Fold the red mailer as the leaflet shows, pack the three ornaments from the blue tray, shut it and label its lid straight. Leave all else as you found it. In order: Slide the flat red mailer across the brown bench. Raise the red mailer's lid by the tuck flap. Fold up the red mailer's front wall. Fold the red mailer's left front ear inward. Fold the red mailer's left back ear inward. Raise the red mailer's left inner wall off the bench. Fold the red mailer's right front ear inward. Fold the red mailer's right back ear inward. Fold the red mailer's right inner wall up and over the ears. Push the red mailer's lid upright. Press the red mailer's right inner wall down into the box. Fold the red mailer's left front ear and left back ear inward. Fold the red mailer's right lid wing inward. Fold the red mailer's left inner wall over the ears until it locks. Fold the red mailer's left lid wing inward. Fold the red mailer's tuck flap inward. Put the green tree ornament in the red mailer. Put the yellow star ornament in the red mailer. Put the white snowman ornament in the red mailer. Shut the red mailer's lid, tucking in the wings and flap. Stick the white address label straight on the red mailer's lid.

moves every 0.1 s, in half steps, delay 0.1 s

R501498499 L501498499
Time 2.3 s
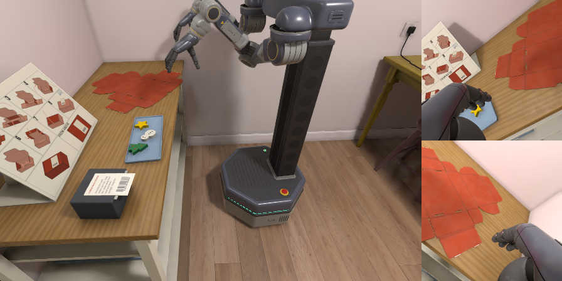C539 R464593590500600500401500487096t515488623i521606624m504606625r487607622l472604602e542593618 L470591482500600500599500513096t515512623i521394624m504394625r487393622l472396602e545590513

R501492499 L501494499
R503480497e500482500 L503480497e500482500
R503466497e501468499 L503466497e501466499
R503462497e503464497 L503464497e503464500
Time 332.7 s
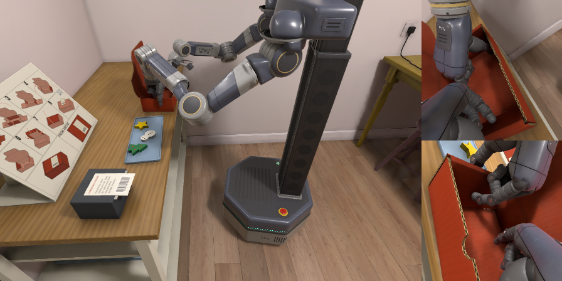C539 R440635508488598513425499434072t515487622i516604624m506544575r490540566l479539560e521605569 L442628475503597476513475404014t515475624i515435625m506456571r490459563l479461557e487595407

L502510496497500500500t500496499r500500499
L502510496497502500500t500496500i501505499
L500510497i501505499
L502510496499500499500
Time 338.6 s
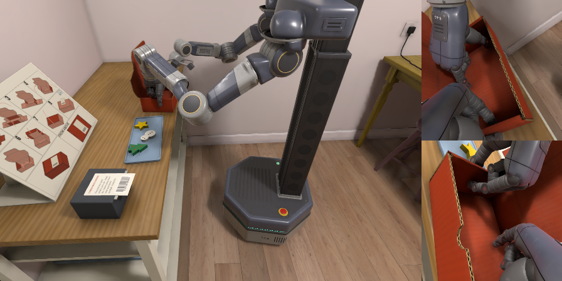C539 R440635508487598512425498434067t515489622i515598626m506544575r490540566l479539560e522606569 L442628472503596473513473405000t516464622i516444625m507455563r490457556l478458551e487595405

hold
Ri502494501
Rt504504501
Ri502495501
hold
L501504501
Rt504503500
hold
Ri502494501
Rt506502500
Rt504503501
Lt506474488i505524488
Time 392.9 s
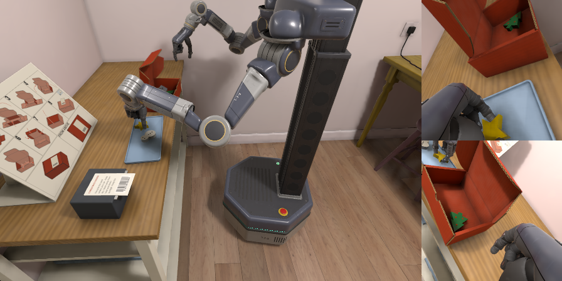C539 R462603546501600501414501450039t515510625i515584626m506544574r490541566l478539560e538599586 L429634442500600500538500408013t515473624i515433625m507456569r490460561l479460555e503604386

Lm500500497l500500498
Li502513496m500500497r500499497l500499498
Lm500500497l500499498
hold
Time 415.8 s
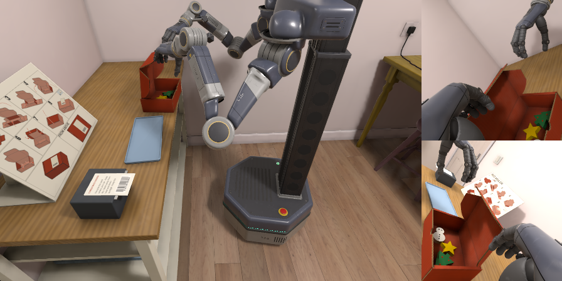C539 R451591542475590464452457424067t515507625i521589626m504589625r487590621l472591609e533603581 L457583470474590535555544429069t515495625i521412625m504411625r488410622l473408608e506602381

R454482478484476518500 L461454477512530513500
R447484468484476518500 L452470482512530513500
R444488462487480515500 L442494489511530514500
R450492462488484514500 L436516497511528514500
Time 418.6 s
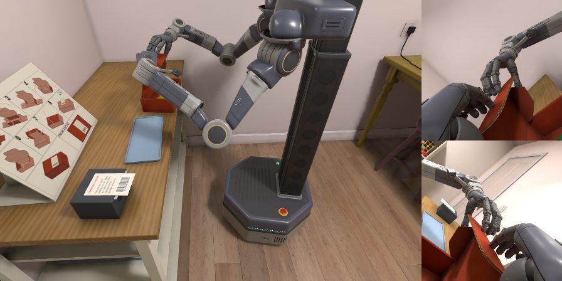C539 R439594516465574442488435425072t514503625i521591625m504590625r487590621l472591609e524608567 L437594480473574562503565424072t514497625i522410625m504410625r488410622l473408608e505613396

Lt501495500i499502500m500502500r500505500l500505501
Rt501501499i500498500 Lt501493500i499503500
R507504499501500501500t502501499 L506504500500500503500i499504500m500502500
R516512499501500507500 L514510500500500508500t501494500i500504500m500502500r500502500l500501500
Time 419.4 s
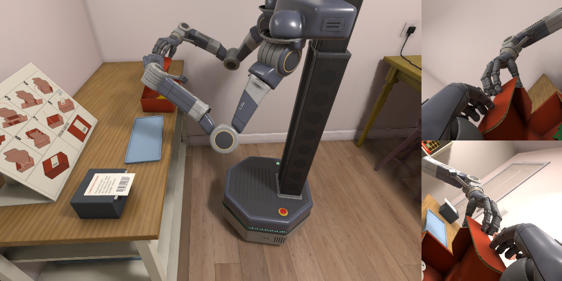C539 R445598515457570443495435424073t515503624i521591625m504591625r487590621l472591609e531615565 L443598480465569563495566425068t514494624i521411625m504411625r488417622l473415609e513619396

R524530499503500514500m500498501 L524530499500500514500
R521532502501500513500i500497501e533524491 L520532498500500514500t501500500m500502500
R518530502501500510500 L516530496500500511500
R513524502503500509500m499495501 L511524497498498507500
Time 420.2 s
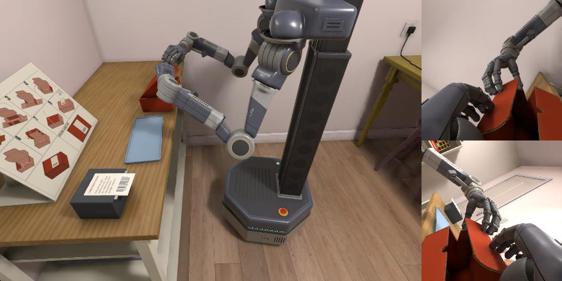C539 R451605516449564443504435424071t515506624i521590626m504594625r487588621l473587610e540623562 L448605479456564563487565425071t514496624i521411625m504409625r488417622l473415609e524627399

Rt500505500i500497500
Rt500501500i500498500m500498500
Rt500499500i500499500
R500496508t500503500i500496500m500496500 L499502496t501500500i500499500m500502500r499498500l500499500
R500484523 L497502491t501503501i500496501m500498501r499493501l499493499
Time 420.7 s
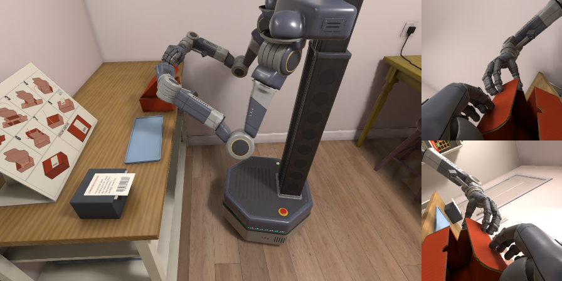C539 R451605516449565443504436424070t515508624i521591625m504594625r487588621l473585610e539622562 L448605479456564563486565425071t514496624i521411625m504409625r488417622l473415609e524627399

R501476527502506496500t500505500i499494500m500494500r500497500l499501499 L497502489t501507500i500493500m500495500r500487500l500489497
R504476516505514487500t500507500i499495500r500499500l499503499 L499502490t501507500i500493500m499495500r500487500l500489496
R506478503507518482500t499497500i500499500m500496500l499505499 L499500493t501505500i500495500m499496500
R503482494508522479500i500501500 Li500497500l500497499
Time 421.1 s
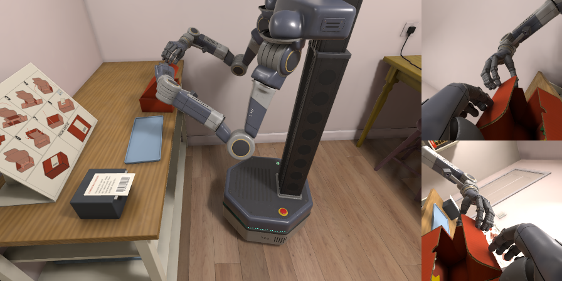C539 R451601521450569448494438422057t515514624i521584625m504588625r487586621l473584611e539620565 L448605477456564563487565425086t515503624i521403625m504402625r487403622l472403606e524627399

R502490493503514486500l500504499 Lt500501500m500499500
R503496497502504496500i500501500l500503499 Lm500501500
Rt500499500
L503500500
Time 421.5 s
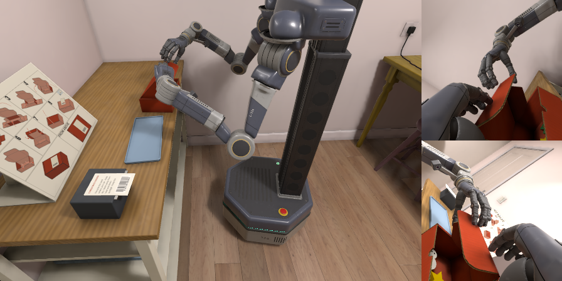C539 R451599520452575455482441421062t515508624i521585625m504586625r487586621l473589609e539620566 L448605477456564563487565425089t515505624i521401625m504401625r487402622l472401605e524627399

Li499501500
hold
R502492496503510492500 Li500501500
R502484487505522479500 Lm501502500
R502480484508526473500
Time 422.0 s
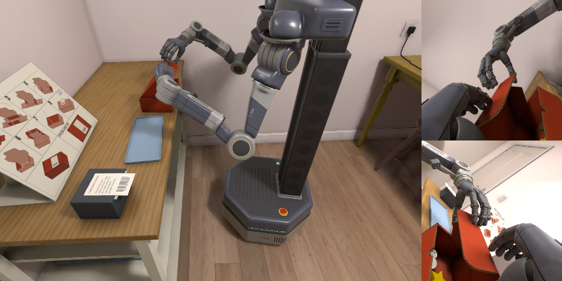C539 R451598519453578458475443422063t515508624i521586625m504586625r487586621l473589609e538619567 L448605477456564563487565425089t515505624i520401625m504401625r487402622l472401605e525627399

R502482484509526475500 L500500500i500502500
R500482486508526476500
R500482486508526476500 Li501502500
R500482483508524476500 Li501502501
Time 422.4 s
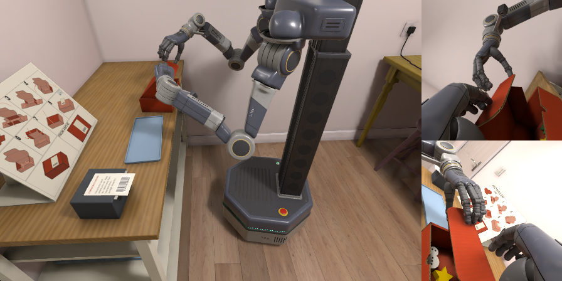C539 R451595517463589472449456426063t515508624i521586625m504586625r487586621l473589609e533613571 L448605477456564563487565425089t515505624i521401625m504402625r487402622l472401605e524627399

R499482482506524475500
R498488469508524476500 Lm500501500
R500498450508524476500
R501510443506520480500 Lm499501500
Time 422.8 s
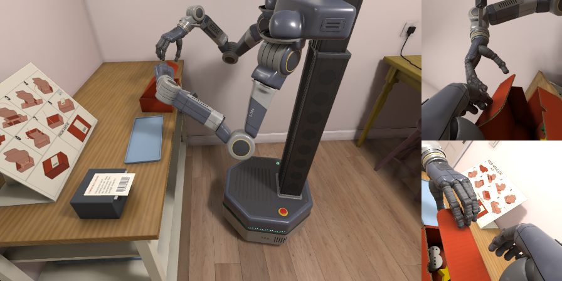C539 R451593511476596484430471435063t515508624i521586625m504586625r487586621l473589609e522604571 L448605477456564563487565425089t515505624i521401625m505402625r487402622l472401605e524627399

R500522448503516486500e469484482
R501530466503510492500 L502492493
R503532486 L500484483
R504526496 L493476479496500498500
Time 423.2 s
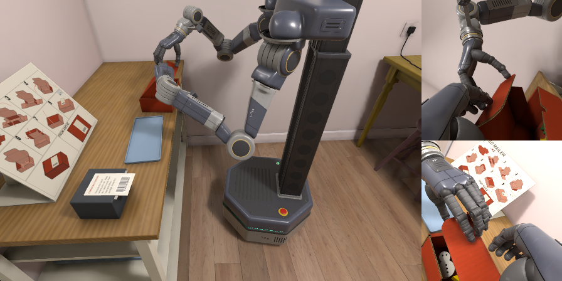C539 R451598502484598489421481442063t515508624i521586625m504586625r487586621l473589609e519603568 L448604476456564563487565425088t515505624i521402626m504402625r487402622l472401605e524626398

R501516499 L483474480490502496500i499500500
R500508500 L465482489482504490500i499499500m500499500
L449494505476504484500
L440500516472504482500
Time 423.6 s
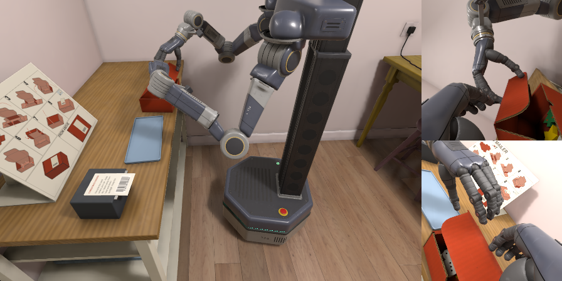C539 R451601502484598489421480442064t515507624i521586625m504586625r487586621l473589609e520605568 L442601472461573557489558419088t515505624i521402626m504402625r487402622l472401605e511617393

Rt500502500 L440502519469506482500
R501502501 L442500517469506482500e415410512
L442502517469504482500
R501502501500500500500 L443508521473504484500
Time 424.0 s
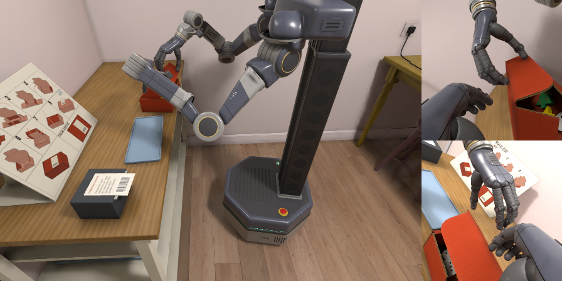C539 R451601502484598489421480442064t515507624i521586625m504586625r487586621l473589609e520605568 L428602475476589539493539408088t515505624i521402626m504402625r487402622l472401605e492597396

Rt500502500i501499500 L446518530479504487500
L451532544486502494500
L459546559493500498500
R503500500t500502500i500499500 L466556563
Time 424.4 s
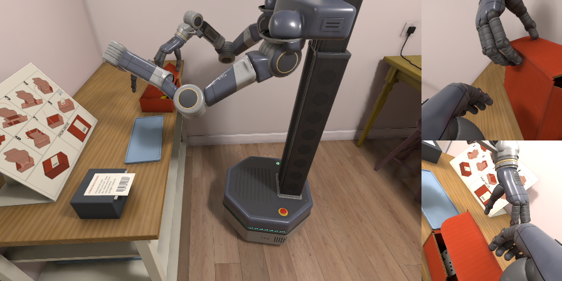C539 R451601502484598488421480442064t515507624i522586625m504586625r487586621l473589609e520605568 L417608483485595527493526404088t515505624i521402626m504402625r487402622l472401605e482587410

L473558562
L487556556
L505552551
L518542536
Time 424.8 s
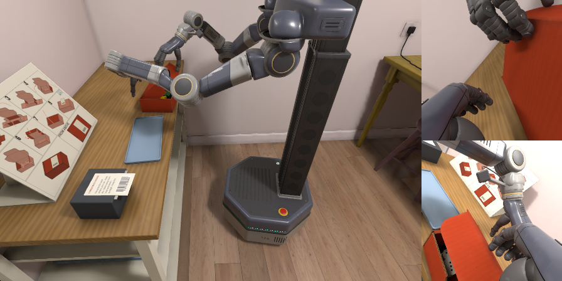C539 R451601502484598488421480442063t515508624i522586625m504586625r487586621l473589609e520605568 L412620497485595526493526404088t515505624i521402626m504402625r487402622l472401605e481588422

Rt499501500i499499500 L524530522e507520499
L525516509
Ri499498500 L523506500
L516500499
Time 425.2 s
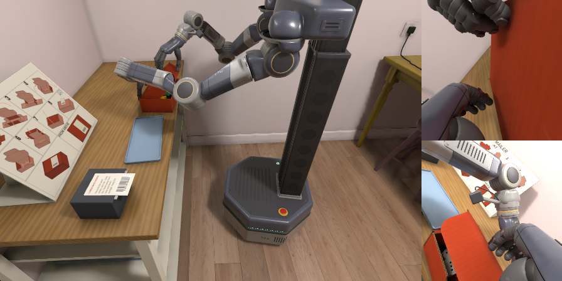C539 R451601502484598488421480442063t515508624i521587625m504586625r487586621l473589609e520605568 L417626501484595526493526404088t515505624i521402626m504402625r487402622l472401605e483593420

Ri500498501
hold
Li501500499
hold
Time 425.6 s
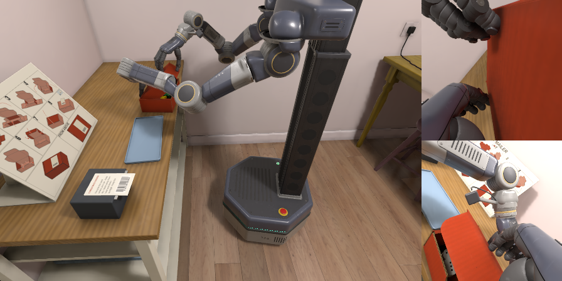C539 R451601502484598488421480442063t515508624i521586626m504586625r487586621l473589609e520605568 L418626501484595527493526404088t515505624i521402626m504402625r487402622l472401605e483593420

R500506500496494504500t499500500i500498500
R497510500490484510500
R496514501487478515500
R496518501484476518500
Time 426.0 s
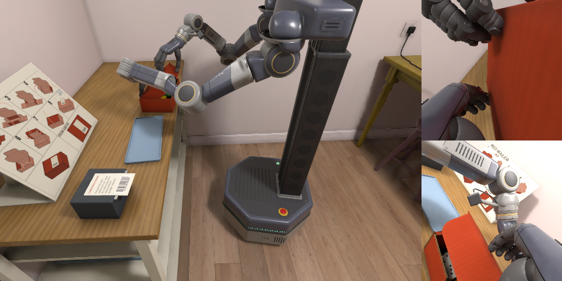C539 R451602502479596480429471436063t516507624i521584626m504586625r487586621l473589609e525610567 L418626501484595527493526404088t515505624i521402625m504402625r487402622l472401605e483593420

R496520501481472518500i501500499
R494520503481472518500
R496524501483472517500i501501500
R497526500484474512500
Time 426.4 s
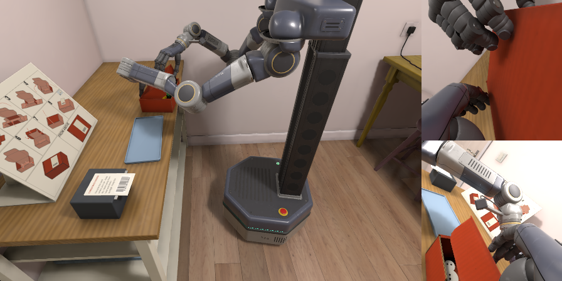C539 R449607502473589463448454428063t516507624i521585625m504586625r487586621l473589609e533617565 L418626501484595527493526404088t515505624i521402625m504402625r487402622l472401605e483593420

R503526500489480508500t498502500i500501500
R506528500493484507500i500501500 Li500499501
R507526499496490504500t497502500
R509520497499494501500
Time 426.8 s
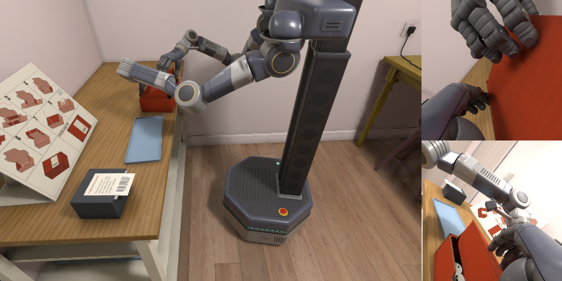C539 R450612502474585454458448426064t516507624i521586625m504586625r487586621l473589609e536620563 L418626501484595527493526404089t515505624i521401626m504402625r487402622l472401605e483593420

R506512497t497502500 Li500501500
R501504499500498500500
R500502497
Rt497502500
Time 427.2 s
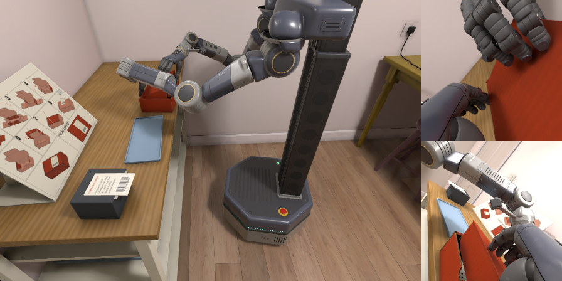C539 R451613502475585454459448425064t516507624i521586625m504586625r487586621l473589609e537621562 L418626501484595527493526404088t515505624i521402626m504402625r487402622l472401605e483593420

Lt500499500
R503500497506508497500t496502500
R509498497511520492500
R513498499513530488500i500499500e507496510
R513498499516534485500e501492510
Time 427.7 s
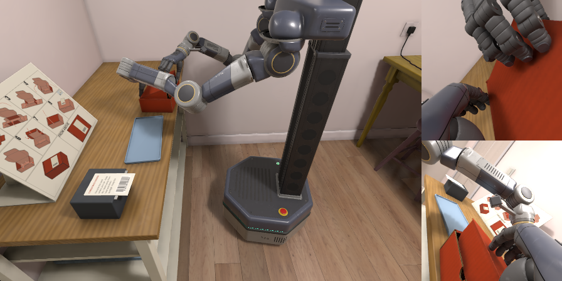C539 R452613502475589461449454427064t515508625i521588625m504586625r487586621l473589609e538621563 L418626501484595527493526404087t515504624i521402626m504402625r487402622l472401605e483593420

R513498499519534485500t499501500i500497500e489490505 Lt500501500i500501500
R513498499519536485500t502499500i499495501 L501500499
R513504499516532488500t503499500i499494501 L496494493
R511512500511522492500t502499500 L492484486
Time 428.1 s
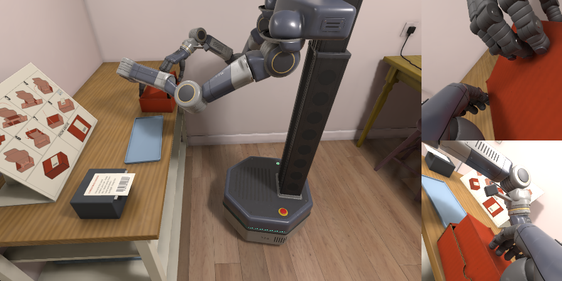C539 R455613502477595479427469439065t513509624i522589625m504587625r487586621l473589609e535619564 L418626501484595527493526404088t515505624i521402625m504402625r487402622l472401605e483593420

R510522499507512493500i499493500m499499500 L485474478
R510530499 L481468471
R508532500i499494500 L484458460i500499500
R507528502m500499500 L490446449
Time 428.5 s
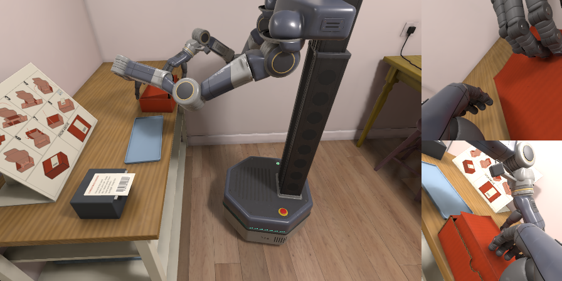C539 R456618502479596485421474444063t515508624i521586626m504586625r487586621l473589609e538622562 L414620495484595527493526404088t515505624i521402625m504402625r487402622l472401605e482589418

R506520500 L494438439
R504516499 L497434433
L498444443e496472467
R503506500i500499500m501498500 L499458459
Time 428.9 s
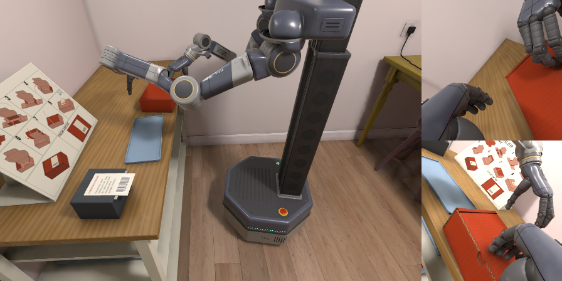C539 R457622502478596485421473444062t515508624i520583626m503587625r487586621l473589609e541624560 L412607482484595527493526404089t515505624i521401625m504402625r487402622l472401605e481584410

L502474476
Ri501500499m501497500 L502490490
Ri501501499
hold
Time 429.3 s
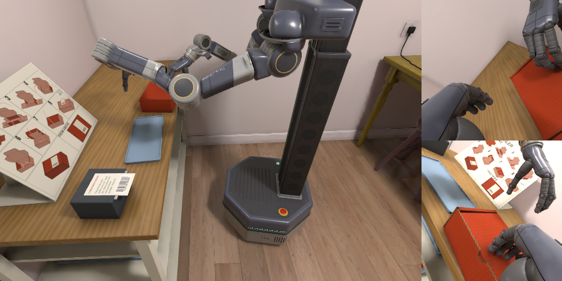C539 R457622503478596485422473444062t515508624i521583625m504587625r487586621l473589609e541624560 L412603477484595527493526404089t515505624i521401625m504402625r487402622l472401605e481582408

Ri500502500m500496500
Ri500502501
Lt500502500i501498500m501498500r500509500l500503501
Rm500495500 Lt500505499i502495499m502496500r501536490l502525504
Lt500506499i503495499m502493500r502556462l506552490
Lt500505499i502495499m502494500r502542452l507554462
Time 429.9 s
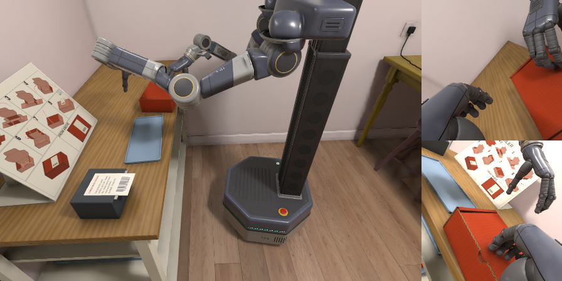C539 R457622502478596485422473444064t515508624i521586626m504587625r487586621l473589609e541624560 L412603478484595527493526404095t515508624i522398625m505399625r488429617l474419609e481582408

Lr502518459l504531455
Rm500494501 Lr501503481l500505469
hold
Lt500499501i500502501m500502500r500500497l500499495
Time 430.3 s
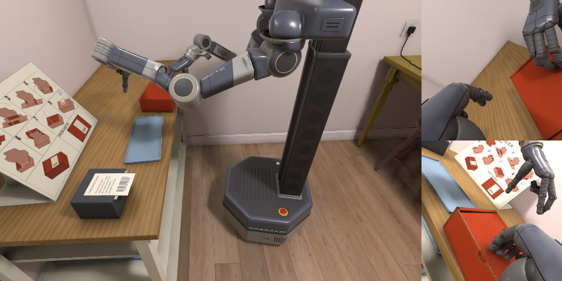C539 R457622502478596485422473444063t515508624i521586626m504587625r487586621l473589609e541624560 L412603477484595527493526404096t515512623i524394624m507394625r490460568l478461564e481582408

R504492499m501494500 L510498476503496500500t500491501i500510501m500510500l501500497
R507476499 L522498442506490500500t500488501i500511501m500512500
R504460507503498497500m500499500 L530498416508486500500t500487501i500512500m500512500
R495454521504498496500m500503500 L535498403510484502500i500511500m500512500e553548422
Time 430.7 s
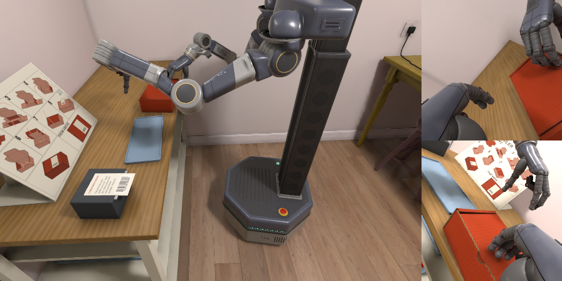C539 R458618503479597485422474444061t515508624i521586626m505581626r487586621l473589609e538621562 L415603469483594528498528404084t515503624i524405625m506404625r490460566l479461560e487589398

R481458543506496492500m500504500 L537500400510482502500i500512500m500512500e560546426
R465462570507492487500 L539500402511482500500t500497498i500512500m500512500e561544439
R457462585512490486500 L536498402511484500500t500492499i500512500m500512500e562540449
R456462587513490485500 L536498402508484500500t500489500i500511500m500512500e560536456
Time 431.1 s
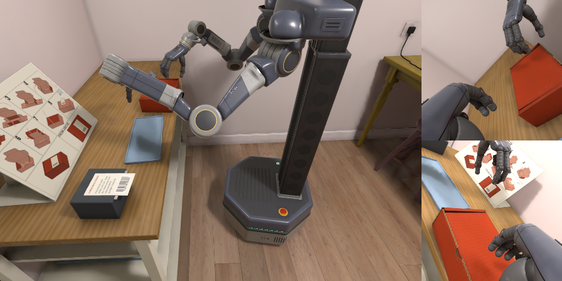C539 R452610515487599490423483439063t515508624i521586626m504585626r487586621l473589609e528609571 L423602447477591533511537408060t515495624i524420625m506420625r490460566l479461560e501599383

R459464578512492486500 L536498402508482500500t500488500i500505500m500505500e560532464
R463468569509494489500 L536500402511482500500t500489500i500504500m500504500e560530470
R476480548507496493500 L536498402511484500500t500499500e559526474
R491490522503498497500 L536500402508484500500t501493499i500507499m500507499r500500498l500500498e554522479
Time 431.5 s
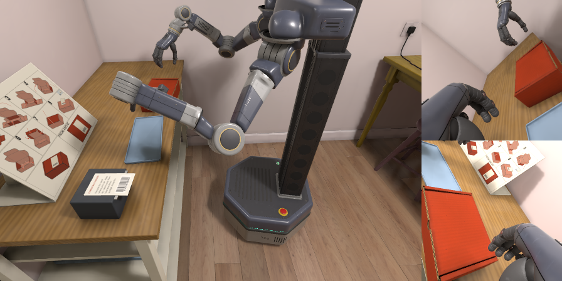C539 R443602531497600497425496434063t515508624i521586626m504585626r487586621l473589609e520596575 L430602425471588537523544413038t515481624i524429626m506428625r490460566l479461560e515606376

L536498402508484500500t500496500i500501500m500501500r500500501l500500499e551518481
R501500501 L536498402510482502500t501492499i500502499m500502499r500500499e547516485
L536498402510482502500t500499500i500497500m500497500r500500501l500500501e544512488
L536498402508484500500e540506487
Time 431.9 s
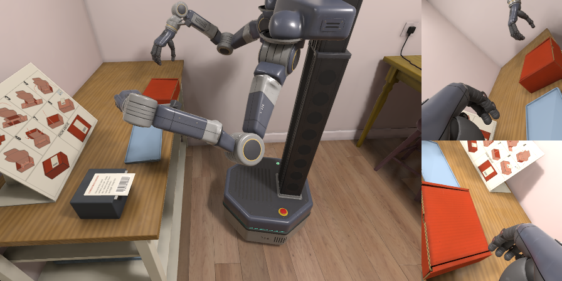C539 R443602533498600498426497433063t515508624i521586626m504585626r487586621l473589609e520596575 L438602403465585540534551421029t515475624i524432625m506432625r490460565l479461559e527611373

L536500402508484500500m500498501e536504488
L536500402511482500500e533502488
L536498402510482502500e530498488
L537498403508482500500e526494486
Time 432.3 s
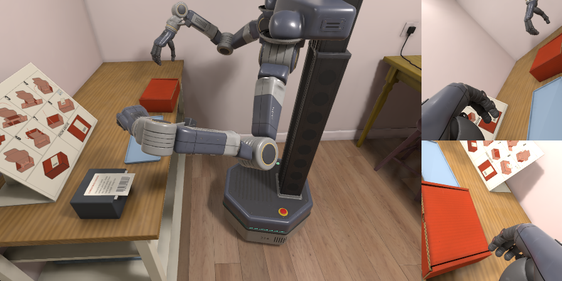C539 R443602533498600498426497433063t515508624i521586626m504585626r487586621l473589609e520596575 L446602381459581541543557430032t515477624i524430625m506429625r490460566l478461560e535611370

L536498405508484500500e523488484
L535498403510484502500e520484481
L535498403510482502500
L536496402510482502500
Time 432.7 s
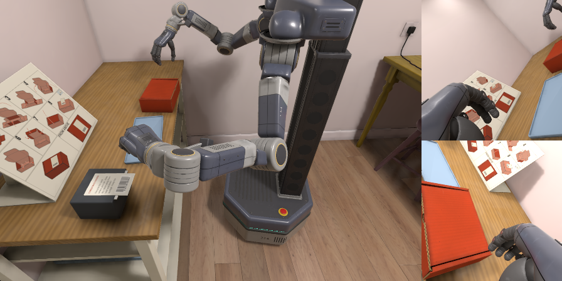C539 R443602533498600498426497433063t515508624i521586626m504585626r487586621l473589609e520596575 L453602359452578542551563441032t515477624i524430625m506429626r490460566l478461560e540608366

R501498501 L537498403508482500500
L536498405508482500500
L531498420508486500500
L524498441506488500500
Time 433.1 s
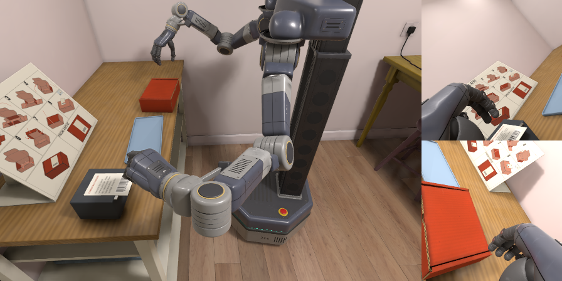C539 R442602533498600498426497433063t515508624i521586626m504585626r487586621l473589609e520596575 L461601337446574541558567454032t515477624i524430625m506429626r490460566l478461560e541602361

L515498466
L506498489500498500500
hold
L501498501
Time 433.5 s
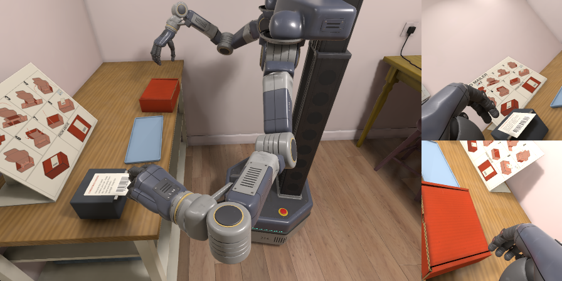C539 R442602533498600498426497433063t515508624i521586626m504585626r487586621l473589609e520596575 L463601331445573540559568458032t515477624i524430625m506429626r490460566l478461560e541599360

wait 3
R503498503
hold
hold
L494516508507500510500
L486536514512500519500e495526518
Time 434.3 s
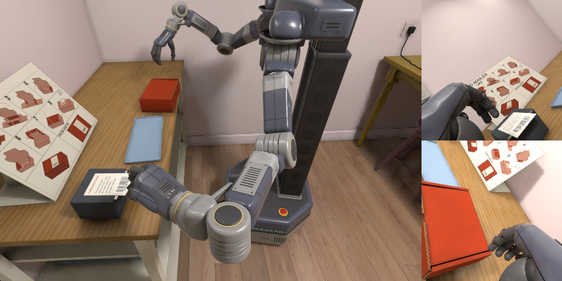C539 R443602533498600498426497433063t515508624i521586626m504585626r487586621l473589609e520596575 L463603331442571541557571459032t515477624i524430625m506429626r490460566l478461560e541601361

L481546518516500523500e490528521
L478548521519500526500
L478550521519500526500
L478548521518500524500
